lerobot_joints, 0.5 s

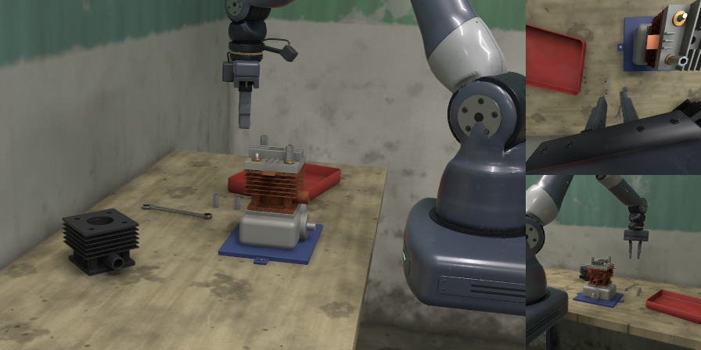R joints 29 39 76 0 64 -43, 499 -240 956, 1 0 -100, -25 97 -1, 26. Torso joints 490. Base. Camera 203 1101 1238, 18 -94 -27, -98 -20 3
{"j1.pos": 28.7, "j2.pos": 38.8, "j3.pos": 76.1, "j4.pos": 0.1, "j5.pos": 64.4, "j6.pos": -43.3, "grip.pos": 24, "t1.pos": 490.3, "forward.pos": 0.0, "left.pos": 0.0, "turn_left.pos": 0.0}

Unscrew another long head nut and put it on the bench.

{"j1.pos": 23.7, "j2.pos": 28.2, "j3.pos": 88.0, "j4.pos": 0.1, "j5.pos": 63.5, "j6.pos": -18.9, "grip.pos": 24, "t1.pos": 490.3, "forward.pos": -0.1, "left.pos": 0.0, "turn_left.pos": 0.0}
